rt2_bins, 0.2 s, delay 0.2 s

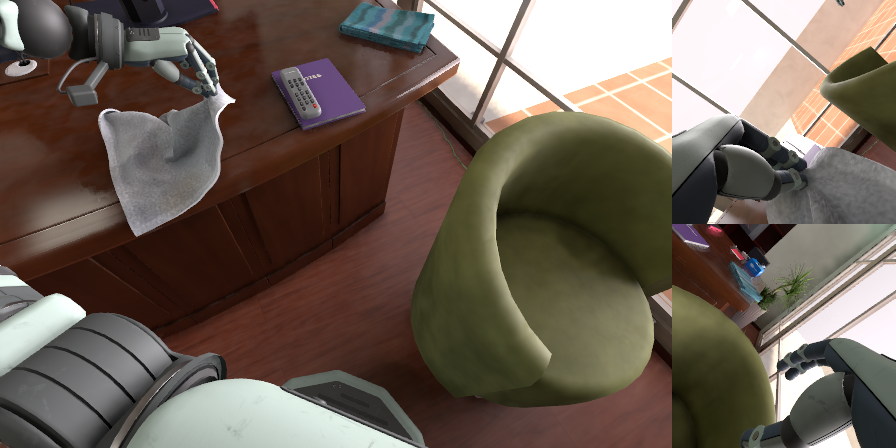R 563 -478 916, 30 23 -93, 74 56 38, 62, tips 13 2 105, 20 77 106, 6 77 105, -8 34 55. L 473 368 921, 29 -32 -90, -60 68 -43, 0, tips 13 -32 106, 21 -42 106, 6 -44 106, -9 -36 47. Camera 118 24 1236, 50 19 -84, 35 -94 0

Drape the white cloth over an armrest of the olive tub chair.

0 128 128 128 128 128 128 58 128 128 128 128 128 128 128 128 128 128 128 128 126 96 142 128 127 126 253 128 128 128 128 128 128 128 128 128 128 128 128
